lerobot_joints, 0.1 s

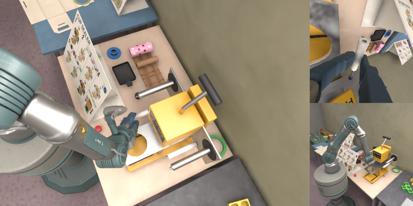R joints 57 31 131 -110 -52 82, 391 -224 951, 59 45 -67, 14 76 64, 19. Torso joints 210. Base. Camera 265 -456 1763, 27 26 -93, 80 -59 7
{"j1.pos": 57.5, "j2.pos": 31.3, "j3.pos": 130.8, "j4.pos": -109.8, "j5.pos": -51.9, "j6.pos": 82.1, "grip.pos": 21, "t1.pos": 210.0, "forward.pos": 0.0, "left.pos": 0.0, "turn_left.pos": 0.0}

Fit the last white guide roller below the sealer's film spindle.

{"j1.pos": 54.9, "j2.pos": 32.4, "j3.pos": 127.7, "j4.pos": -108.9, "j5.pos": -51.8, "j6.pos": 84.6, "grip.pos": 16, "t1.pos": 210.0, "forward.pos": 0.1, "left.pos": -0.1, "turn_left.pos": 0.0}
